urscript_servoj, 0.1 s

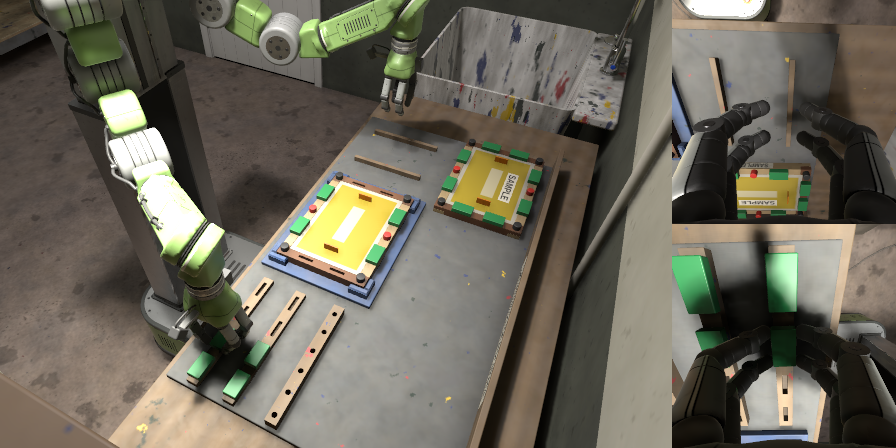R joints 31 -13 46 73 130 134 -81, 411 -399 36, 0 0 -100, -100 0 0, 24, tips 18 -20 147, 18 20 147, -18 20 147, -18 -20 147. L joints 17 -16 65 67 112 157 5, 460 313 130, 0 0 -100, 0 100 0, 30, tips 18 23 146, 18 -23 146, -18 -23 147, -18 23 147. Torso joints 737. Base. Camera 800 -720 813, -31 62 -72, 89 45 0
servoj([0.5491, -0.2342, 0.8047, 1.2821, 2.2700, 2.3450, -1.4201]) # right
rq_move(207) # right
set_thumb([0.018, -0.020, 0.147]) # right
set_index([0.018, 0.020, 0.147]) # right
set_middle([-0.018, 0.020, 0.147]) # right
set_ring([-0.018, -0.020, 0.147]) # right
servoj([0.2954, -0.2746, 1.1328, 1.1739, 1.9485, 2.7455, 0.0811]) # left
rq_move(195) # left
set_thumb([0.018, 0.023, 0.146]) # left
set_index([0.018, -0.023, 0.146]) # left
set_middle([-0.018, -0.023, 0.147]) # left
set_ring([-0.018, 0.023, 0.147]) # left
set_torso([0.737])
set_base([0.000, 0.000, 0.0000])

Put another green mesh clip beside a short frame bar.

rq_move(243) # right
set_thumb([0.018, -0.004, 0.139]) # right
set_index([0.018, -0.006, 0.135]) # right
set_middle([-0.018, -0.005, 0.135]) # right
set_ring([-0.018, 0.005, 0.135]) # right
rq_move(194) # left
set_thumb([0.018, 0.024, 0.147]) # left
set_middle([-0.018, -0.022, 0.147]) # left
set_ring([-0.018, 0.022, 0.147]) # left
